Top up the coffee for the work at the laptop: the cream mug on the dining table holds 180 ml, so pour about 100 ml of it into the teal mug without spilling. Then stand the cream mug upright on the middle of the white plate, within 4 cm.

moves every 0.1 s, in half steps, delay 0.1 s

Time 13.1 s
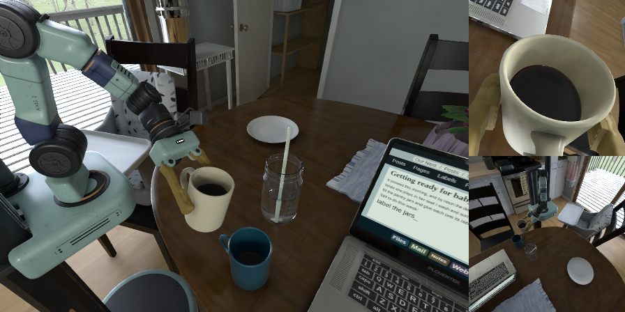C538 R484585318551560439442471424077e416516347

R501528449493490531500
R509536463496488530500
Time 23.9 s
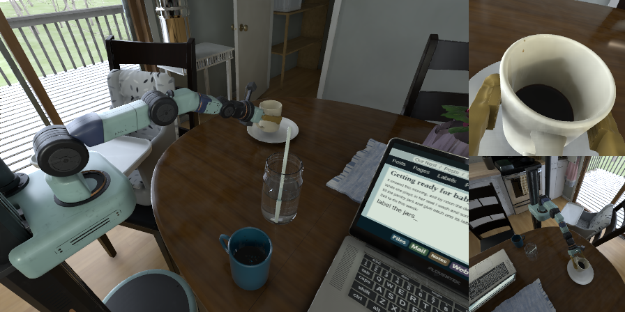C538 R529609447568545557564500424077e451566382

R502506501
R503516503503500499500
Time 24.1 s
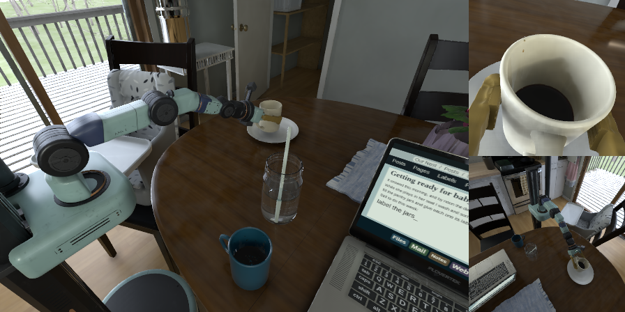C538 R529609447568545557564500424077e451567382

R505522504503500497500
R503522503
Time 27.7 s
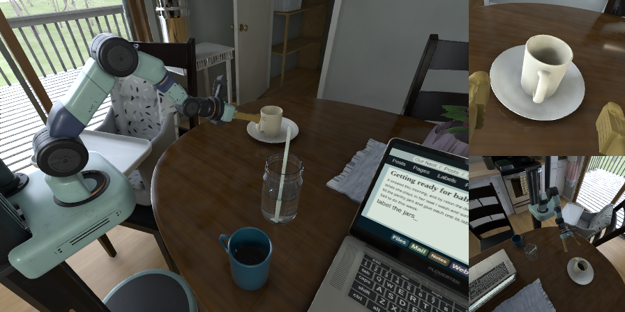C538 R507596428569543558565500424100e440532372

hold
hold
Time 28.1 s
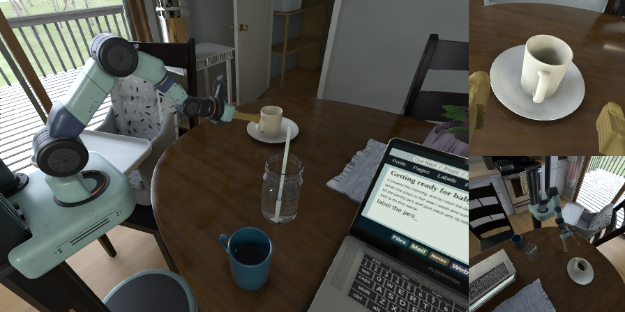C538 R507596428569543558565500424100e440532372

hold
hold
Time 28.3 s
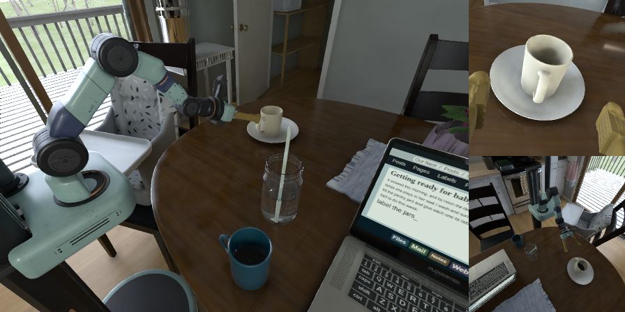C538 R507596428569543558565500424100e440532372

hold
hold
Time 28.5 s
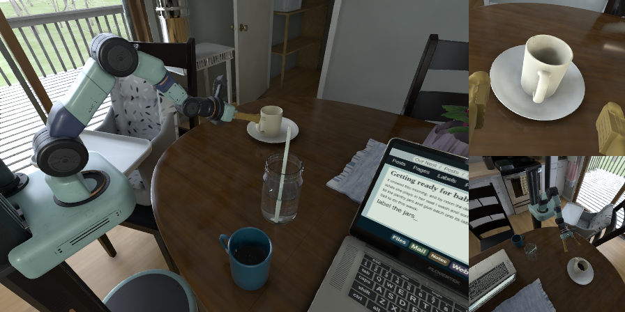C538 R507596428569543558565500424100e440532372

hold
hold
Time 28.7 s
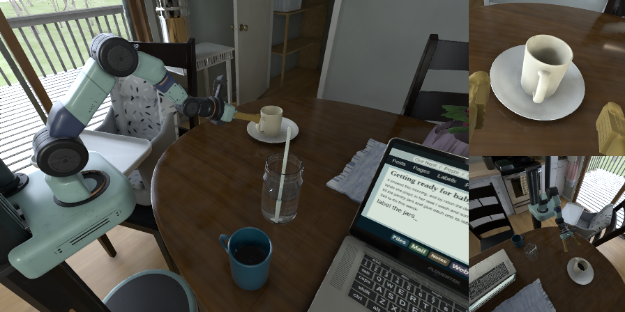C538 R507596428569543558565500424100e440532372

done
